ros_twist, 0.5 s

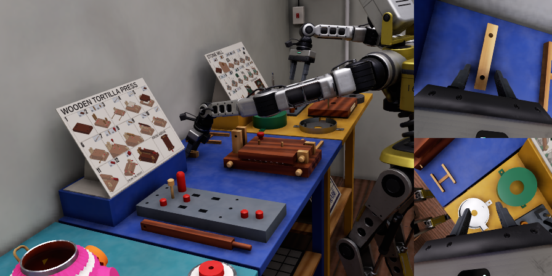R 520 -43 232, 0 34 -94, 100 0 0, 56. L 636 496 20, 46 19 -87, 39 -92 0, 54. Base. Camera -726 1443 643, 75 -57 -33, -63 -77 -9

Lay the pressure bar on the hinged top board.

right_twist: {linear: {x: 0.000, y: 0.000, z: 0.000}, angular: {x: 0.00, y: 0.00, z: 0.00}}
right_gripper: {position: 0.056}
left_twist: {linear: {x: 0.000, y: 0.000, z: 0.000}, angular: {x: 0.00, y: 0.00, z: 0.00}}
left_gripper: {position: 0.000}
cmd_vel: {linear: {x: 0.000, y: 0.000}, angular: {z: 0.000}}
